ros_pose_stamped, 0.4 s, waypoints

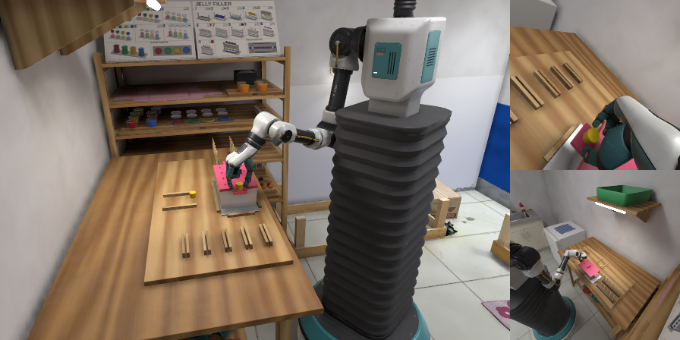R 466 -274 120, 6 -2 -100, 95 -31 6, 20, tips 15 22 124, 15 71 125, 7 43 73, -10 39 64, -22 39 58. Base. Camera 1171 526 630, -64 -66 -39, -71 70 -2
pose: {position: {x: 0.4660, y: -0.2744, z: 0.1202}, orientation: {x: 0.808, y: 0.588, z: 0.019, w: 0.025}}
gripper: {position: 0.0204}
thumb: {thumb_x: 0.0150, thumb_y: 0.0218, thumb_z: 0.1237}
index: {index_x: 0.0148, index_y: 0.0714, index_z: 0.1251}
middle: {middle_x: 0.0065, middle_y: 0.0430, middle_z: 0.0729}
ring: {ring_x: -0.0097, ring_y: 0.0395, ring_z: 0.0636}
little: {little_x: -0.0216, little_y: 0.0389, little_z: 0.0579}
base: {forward: 0.0000, left: 0.0000, turn_left: 0.000}

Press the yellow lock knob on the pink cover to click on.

pose: {position: {x: 0.4751, y: -0.2778, z: 0.1460}, orientation: {x: 0.809, y: 0.588, z: 0.010, w: 0.014}}
gripper: {position: 0.0201}
thumb: {thumb_x: 0.0149, thumb_y: 0.0220, thumb_z: 0.1237}
index: {index_x: 0.0147, index_y: 0.0709, index_z: 0.1251}
middle: {middle_x: 0.0065, middle_y: 0.0440, middle_z: 0.0741}
ring: {ring_x: -0.0097, ring_y: 0.0395, ring_z: 0.0656}
little: {little_x: -0.0216, little_y: 0.0390, little_z: 0.0592}
base: {forward: -0.0001, left: -0.0001, turn_left: 0.000}
